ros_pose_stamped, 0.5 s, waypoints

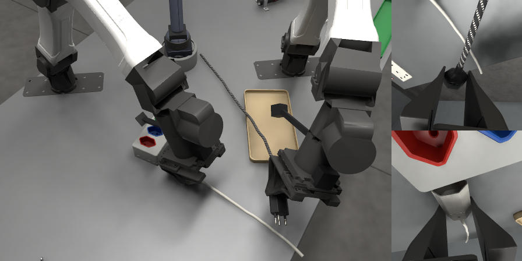R 363 -11 16, 22 29 -93, -76 65 3, 39. L 467 145 100, 34 -34 -88, 7 94 -33, 35. Camera 763 -32 683, -60 6 -79, 10 99 0
right_pose: {position: {x: 0.3631, y: -0.0111, z: 0.0162}, orientation: {x: -0.408, y: 0.894, z: 0.090, w: 0.164}}
right_gripper: {position: 0.0393}
left_pose: {position: {x: 0.4675, y: 0.1452, z: 0.0997}, orientation: {x: 0.004, y: 0.969, z: -0.173, w: 0.177}}
left_gripper: {position: 0.0345}

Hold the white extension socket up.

right_pose: {position: {x: 0.4131, y: -0.0114, z: 0.1205}, orientation: {x: -0.232, y: 0.920, z: 0.213, w: 0.233}}
right_gripper: {position: 0.0293}
left_pose: {position: {x: 0.4596, y: 0.1227, z: 0.1516}, orientation: {x: -0.071, y: 0.911, z: -0.307, w: 0.265}}
left_gripper: {position: 0.0249}
